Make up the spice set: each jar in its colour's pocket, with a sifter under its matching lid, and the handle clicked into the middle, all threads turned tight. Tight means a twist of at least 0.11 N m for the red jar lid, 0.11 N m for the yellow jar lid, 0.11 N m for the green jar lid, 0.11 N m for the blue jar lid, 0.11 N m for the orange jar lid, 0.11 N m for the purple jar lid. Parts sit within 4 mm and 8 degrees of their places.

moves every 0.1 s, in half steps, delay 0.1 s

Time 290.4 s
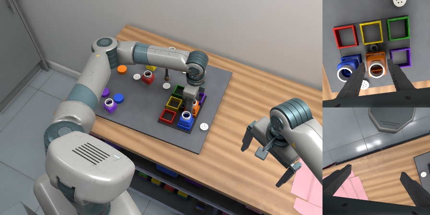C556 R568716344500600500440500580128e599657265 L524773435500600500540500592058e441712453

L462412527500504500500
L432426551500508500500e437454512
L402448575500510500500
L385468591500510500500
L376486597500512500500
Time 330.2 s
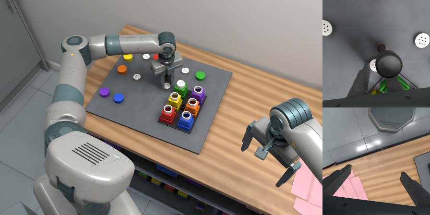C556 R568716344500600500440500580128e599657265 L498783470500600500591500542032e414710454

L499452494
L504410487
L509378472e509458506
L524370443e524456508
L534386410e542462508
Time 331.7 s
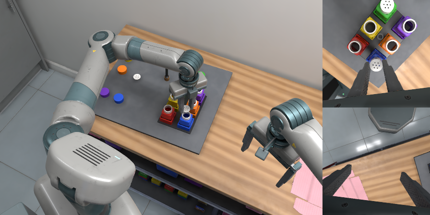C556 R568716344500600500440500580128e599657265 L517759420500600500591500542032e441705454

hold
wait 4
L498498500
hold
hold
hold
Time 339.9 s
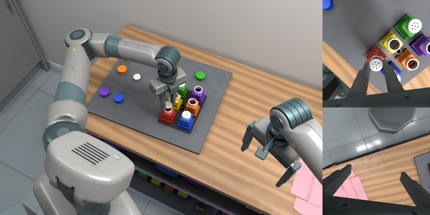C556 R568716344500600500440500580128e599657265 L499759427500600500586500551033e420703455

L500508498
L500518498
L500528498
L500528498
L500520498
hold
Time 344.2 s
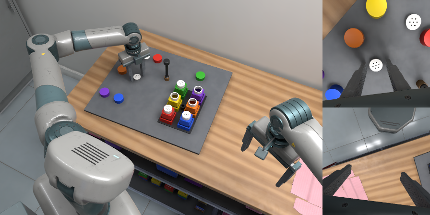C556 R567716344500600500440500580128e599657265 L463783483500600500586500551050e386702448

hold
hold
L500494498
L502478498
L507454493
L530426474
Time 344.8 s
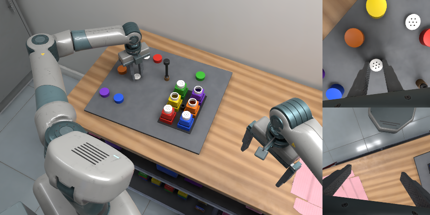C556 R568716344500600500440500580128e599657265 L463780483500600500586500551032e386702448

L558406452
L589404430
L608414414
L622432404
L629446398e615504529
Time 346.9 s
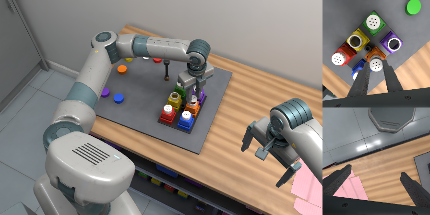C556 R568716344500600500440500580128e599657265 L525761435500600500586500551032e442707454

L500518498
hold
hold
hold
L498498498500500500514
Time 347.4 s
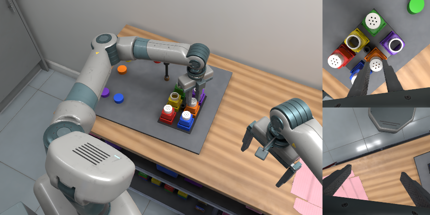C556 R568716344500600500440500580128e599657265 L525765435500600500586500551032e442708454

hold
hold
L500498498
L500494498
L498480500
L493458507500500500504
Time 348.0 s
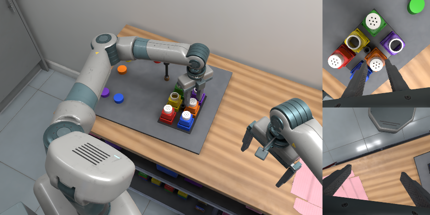C556 R568716344500600500440500580128e599657265 L524765435500600500586500551046e442708454

L474434535500498500500e477464506
L453420566500496500500e453456509
L431422600500494500500e433452511
L419436619500492500500
L411456633500492500500
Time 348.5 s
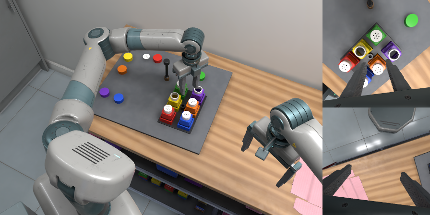C556 R568717344500600500440500580128e599658265 L517751448500600500585500553050e431699456

L408470635500490500500
L406486638502490500500
L406500638502490500500
L408516637502490500500e448496496
L409530635502490502500
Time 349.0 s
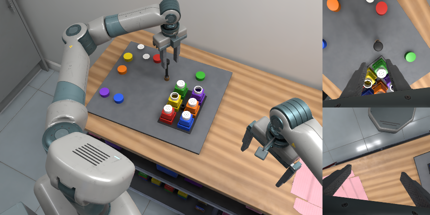C556 R567716344500600500440500580128e599658265 L497747477501600499581500559050e415698455

L411544633502490502500
L412560628502490502500
L419576619502490500500
L427590607502492500500
L444596582504492501500
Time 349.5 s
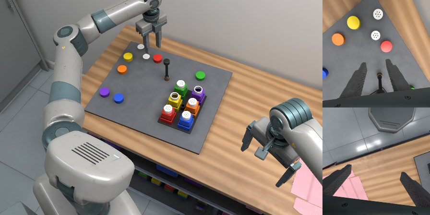C556 R568716344500600500440500580128e599657265 L479759505500600498576501565050e411701455

L460594556504494501500
L479576530
L492552514502498500500
L498526502502498500500
L500510498
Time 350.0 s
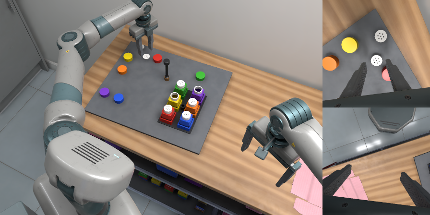C556 R568716344500600500440500580128e599657265 L472775515500600499574500567050e412706454

hold
hold
L500514498e511500502
L502530498
L502536498
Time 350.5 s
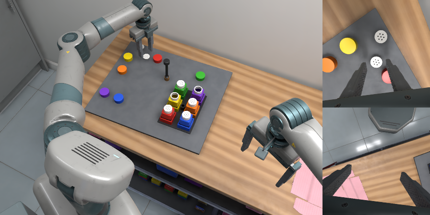C556 R567716344500600500440500580128e599657265 L472777515500600500574500568050e412706454

L501530496
L499516496
L499506496
hold
L500498498500500500479
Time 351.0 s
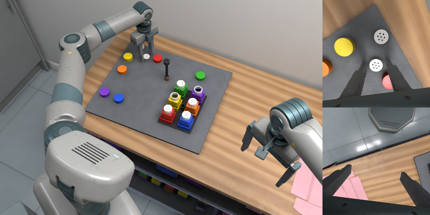C556 R567716344500600500440500580128e599657265 L473783515500600500574500568050e413708454

hold
hold
hold
L499494496
L501478496
L504458491
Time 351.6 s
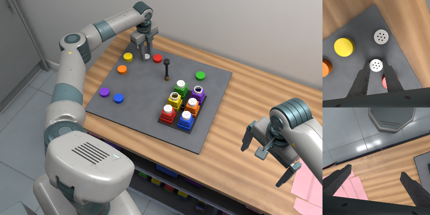C556 R568716344500600500440500580128e599657265 L473783515500600500574500568032e413708454

L518424476
L535398459
L552380441
L566378427
L575386415
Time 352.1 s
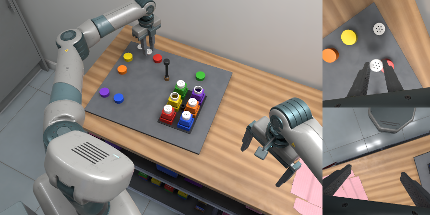C556 R567716344500600500440500580128e599657265 L479765509500600500574499568032e412701455

L584398405e540466507
L591412397
L596426392
L601450387
L604472383
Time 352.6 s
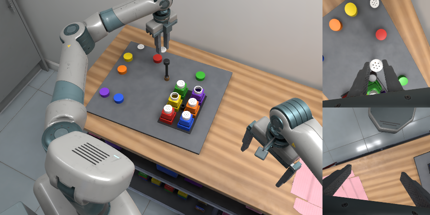C556 R568716344500600500440500580128e599657265 L495747491500600500574499568032e419696456

L606500382
L606522382500500500500
L599546390e584524494
L593560397e580528491
L577562412
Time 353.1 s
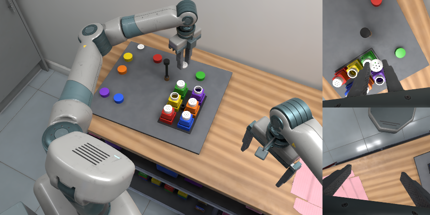C556 R568716344500600500440500580128e599657265 L519749465500600501574500568032e438700455

L564558427
L543542449
L530526466
L515510481
hold
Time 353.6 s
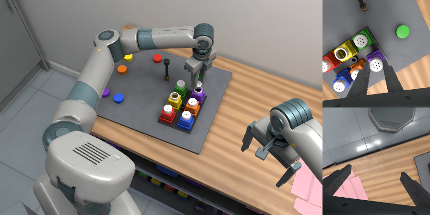C556 R568717344500600500440500580128e599657265 L530759453500600500574500568032e446704454

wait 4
L498498498
hold
hold
L498508498
L498518498
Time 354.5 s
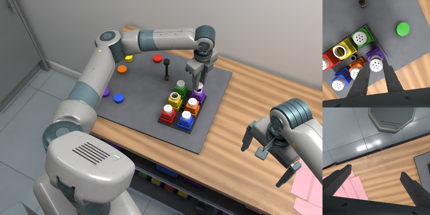C556 R568716344500600500440500580128e599657265 L531759452500600500574500568032e447704454

L498526498
L498526498
L498518498
hold
hold
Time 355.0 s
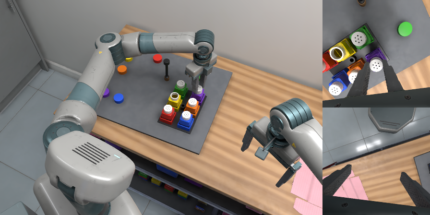C556 R568716344500600500440500580128e599657265 L531764452500600500574500568032e446707453

L500498498
hold
hold
L500498498500500500514
hold
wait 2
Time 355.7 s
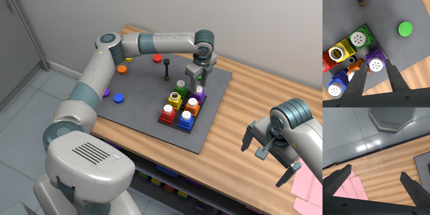C556 R568716344500600500440500580128e599657265 L531765452500600500574500568046e446707453

L498490498
L494476503
L481458520500500500504
L460442544
L438436571
L418438593
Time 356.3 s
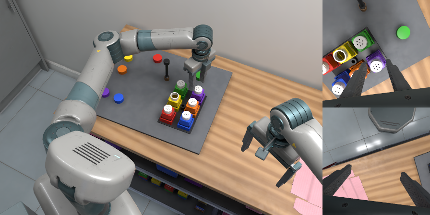C556 R568717344500600500440500580128e599657265 L528759455500600500574500568050e444704454

L407448609e430468509
L401460614e432472507
L400472617e436476504
L398482617
L398494619
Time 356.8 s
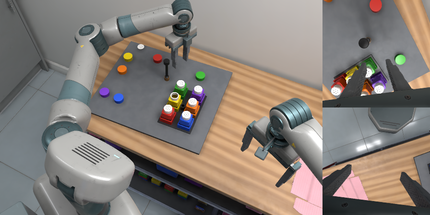C556 R567716344500600500440500580128e599657265 L508749480500600499574500568050e426697456

L398504619
L400518617
L401530614
L403542614
L407556611
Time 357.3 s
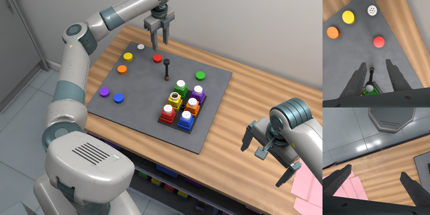C556 R567716344500600500440500580128e599657265 L487752506500600499574500568050e418698456

L411570602e512514500
L418580595
L430582580
L445580563
L461568544
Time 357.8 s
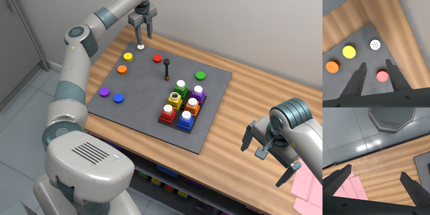C556 R567716344500600500440500580128e599657265 L469768527500600499574501568050e422702456

L479550526
L488530514
hold
hold
hold
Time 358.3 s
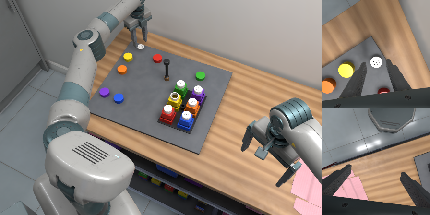C556 R568716344500600500440500580128e599657265 L465777532500600500574500568050e427705455

hold
hold
hold
L501496494
hold
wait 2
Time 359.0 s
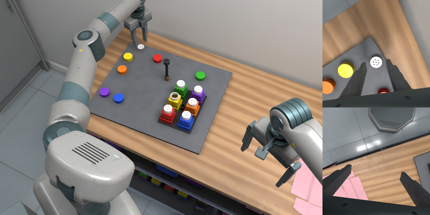C556 R567716344500600500440500580128e599657265 L465777532500600500574500568050e426705455

L499514496
L499528496
L501536494
L501528496
hold
L499504496
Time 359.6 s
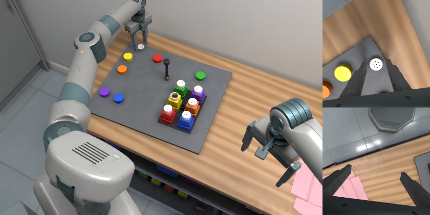C556 R568716344500600500440500580128e599657265 L465782532500600500574500568050e427708455

hold
L499498496500500500479
hold
hold
hold
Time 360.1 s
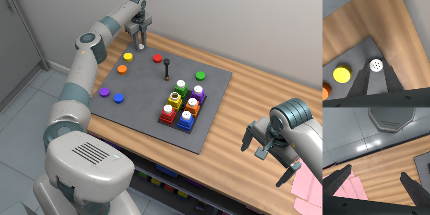C556 R567716344500600500440500580128e599657265 L465783532500600500574500568032e428708455

L501494496
L501478494
L500460490
L502436469
L504420444
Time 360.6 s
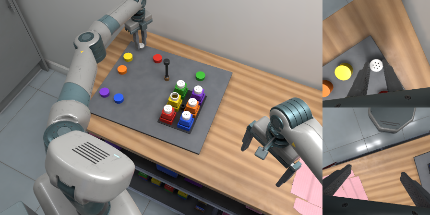C556 R568717344500600500440500580128e599657265 L465779531500600500574500568032e427707455

L510412415e405470493
L518412389e407470491
L528420369e417470489
L536432357
L545444351
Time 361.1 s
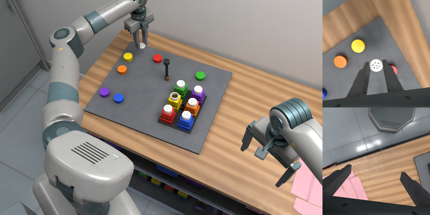C556 R567716344500600500440500580128e599657265 L469762512500600501574499568032e407701454

L553452348
L561464346
L569474347
L576486351
L584494354e551508511
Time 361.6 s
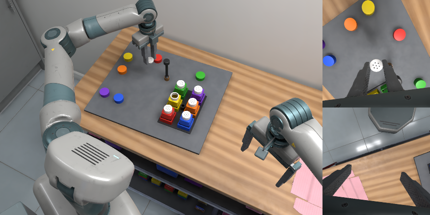C556 R567716344500600500440500580128e599658265 L483754478500600501574499568032e402699453

L589504359e570506513
L592514365
L587520378
L576522396
L558520420
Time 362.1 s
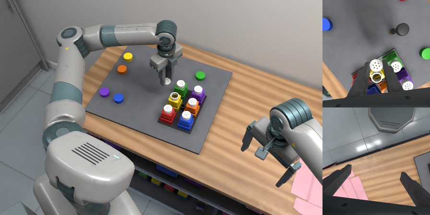C556 R568717344500600500440500580128e599657265 L499757453500600501574500568032e413701455

L538514444
L522508463
hold
hold
hold
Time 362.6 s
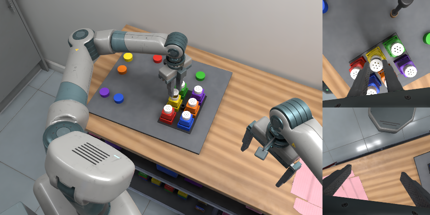C556 R567716344500600500440500580128e599657265 L506759443500600500574500568032e423704456

hold
L500498498
hold
hold
L500498498
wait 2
L498508498
L498518500
L498526498
L500526498
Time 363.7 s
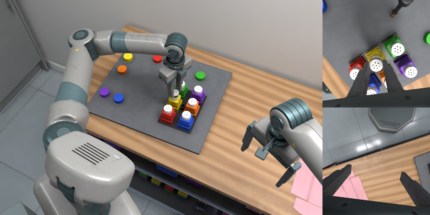C556 R568716344500600500440500580128e599657265 L506761444500600500574500568032e422704455

L500518498
hold
hold
hold
L500498498502500500514
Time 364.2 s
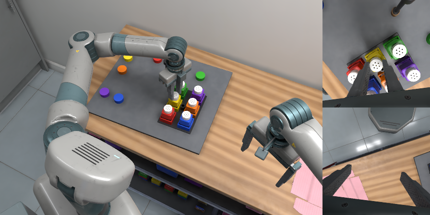C556 R568716344500600500440500580128e599657265 L506765444500600500574500568032e422706455

hold
hold
hold
L499496496
L500484498500498500500
L505470505500492500514
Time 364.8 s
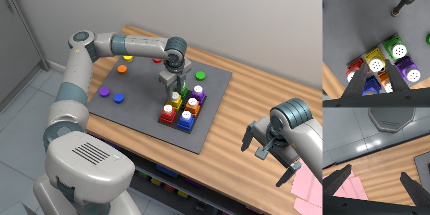C556 R568716344500600500440500580128e599657265 L506764444500600500573500568046e422706455

L521460527500468500500
L542460551500440500500
L564472582500412500500
L580490603500392500500e583492499
L587512614502382500500
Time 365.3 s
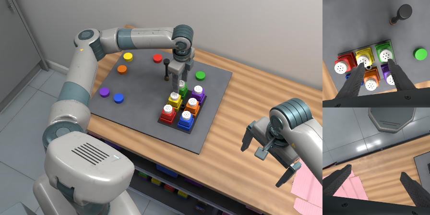C556 R568716344500600500440500580128e599657265 L515758456500600499537501593060e431704455

L587528616502378500500
L582546609504378499500
L576560600504378499500
L560566580504382499500
L544566559504390499500
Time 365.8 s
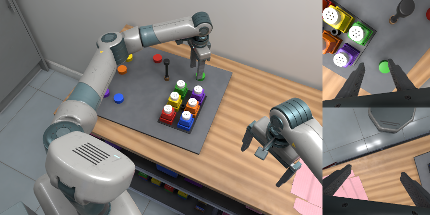C556 R568716344500600500440500580128e599657265 L533768478500600499451501587060e452707452

L527552538504414499500e548520483
L516538521504440499500
L506520509502468500500
hold
L500500500
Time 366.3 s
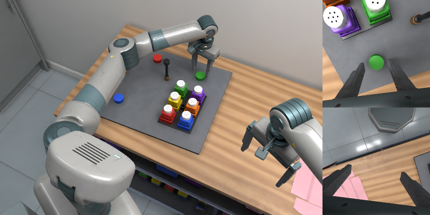C556 R568716344500600500440500580128e599657265 L536776484500600499419500558060e458710450

hold
L500498498502500500500
hold
hold
hold
L500516498
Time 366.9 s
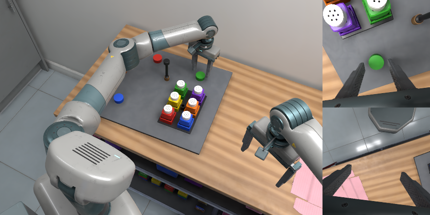C556 R568716344500600500440500580128e599657265 L537776484500600500419500558060e458710450

L498534498
L498542498
L498534498
L499520496
hold
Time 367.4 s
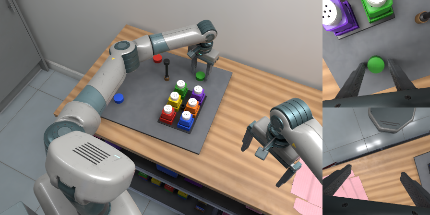C556 R568716344500600500440500580128e599657265 L536782484500600500419500558060e458713449

hold
L500498498500500498478
hold
hold
L500496498500500500500
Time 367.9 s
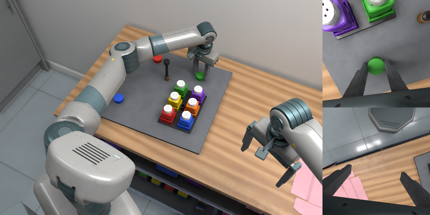C556 R568716344500600500440500580128e599657265 L537784484500600500419500558042e458714449

L500494498
L499482496
L495464495500494500500
L482436481500470500500
L465412464500440500500
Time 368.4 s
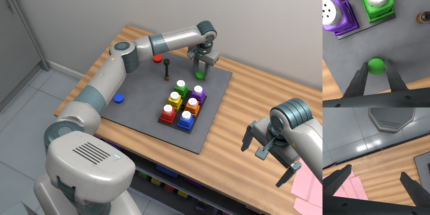C556 R568717344500600500440500580128e599657265 L536780484500600500417500556042e456712450

L449406446500414500500e437472520
L439410436500400500500e430474519
L434422429498392500500
L431434425498390500500
L431448427496388501500
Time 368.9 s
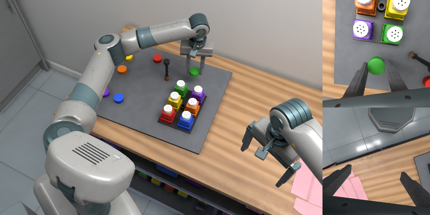C556 R567716344500600500440500580128e599657265 L525762472501600501400501495042e440707454

L434470433496384501500
L444488441498386500500e454506503
L459506455498404500500e465508500
L474512470498430500500
L489510484498460500500
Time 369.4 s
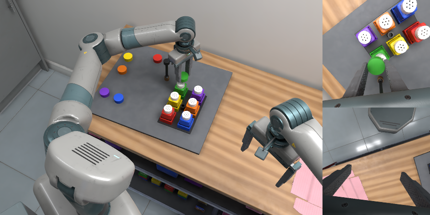C556 R567716344500600500440500580128e599657265 L514758460500600501433501426042e430708455

L495506493
hold
hold
hold
L500504498
L498514498
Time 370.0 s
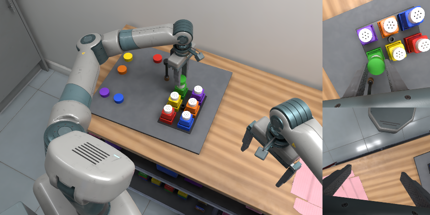C556 R567716344500600500440500580128e599657265 L513760459500600500442500418042e429709455

L497522496
L497524496
L499516496
hold
L500502498
